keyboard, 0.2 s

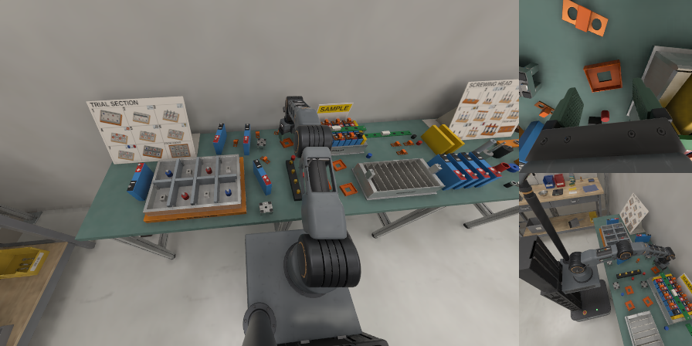R 156 656 693, 1 100 0, 93 -1 37, 77. Base. Head -5 56. Camera 718, 0 83 56, 100 0 0

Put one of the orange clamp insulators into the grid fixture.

> f3
